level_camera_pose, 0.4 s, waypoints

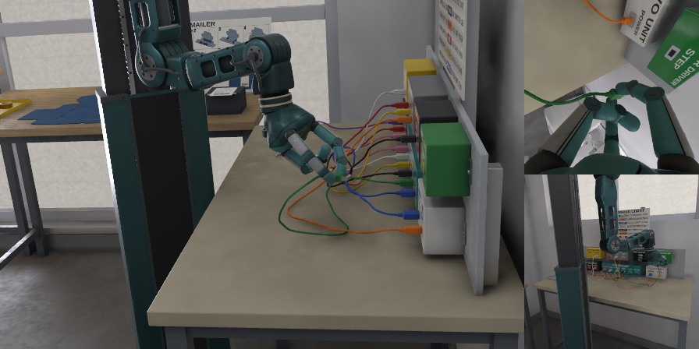R 90 395 1094, 57 66 -49, 52 -75 -40, 24, tips 0 30 106, 14 8 150, -13 7 150. Base. Camera 554, -2 33 94, 100 7 0
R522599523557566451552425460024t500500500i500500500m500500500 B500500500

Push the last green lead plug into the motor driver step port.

R539598530566573481572432489009i482489488m517491489
